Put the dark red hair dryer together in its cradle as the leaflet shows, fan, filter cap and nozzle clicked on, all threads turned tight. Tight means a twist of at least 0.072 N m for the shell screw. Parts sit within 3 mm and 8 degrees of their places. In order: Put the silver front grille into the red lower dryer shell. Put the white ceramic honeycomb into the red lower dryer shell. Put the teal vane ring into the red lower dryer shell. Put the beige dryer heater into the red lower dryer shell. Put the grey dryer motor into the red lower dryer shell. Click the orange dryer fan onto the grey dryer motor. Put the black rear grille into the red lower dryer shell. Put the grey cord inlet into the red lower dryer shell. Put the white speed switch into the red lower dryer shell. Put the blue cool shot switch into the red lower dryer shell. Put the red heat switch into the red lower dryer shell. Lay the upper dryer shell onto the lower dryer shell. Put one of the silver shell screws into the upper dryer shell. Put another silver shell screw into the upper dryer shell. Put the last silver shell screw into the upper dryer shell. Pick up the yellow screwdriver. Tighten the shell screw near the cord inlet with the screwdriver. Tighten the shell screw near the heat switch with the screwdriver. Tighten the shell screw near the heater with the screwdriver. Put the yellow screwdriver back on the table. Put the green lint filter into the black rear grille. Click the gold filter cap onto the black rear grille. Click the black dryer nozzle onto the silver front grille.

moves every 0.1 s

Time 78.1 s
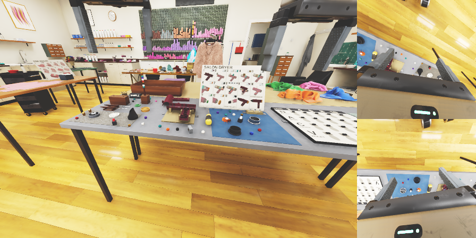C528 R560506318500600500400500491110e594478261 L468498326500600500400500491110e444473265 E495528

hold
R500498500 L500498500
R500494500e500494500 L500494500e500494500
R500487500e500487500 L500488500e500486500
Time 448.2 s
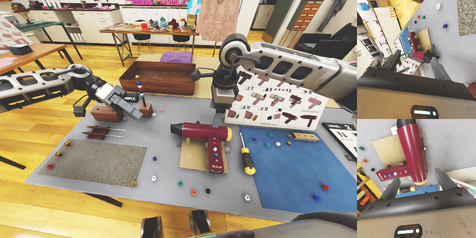C547 R532578328500600500511500599090e598534302 L469572318580550468471580552078e388532274 E492547

hold
hold
hold
hold
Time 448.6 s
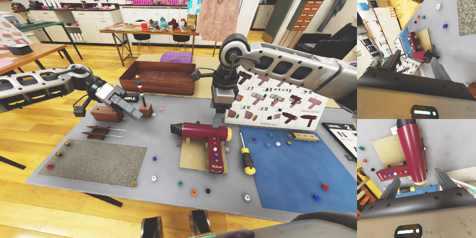C547 R532578328500600500511500599090e598534302 L469572318580550468471580552078e388532274 E492547

done
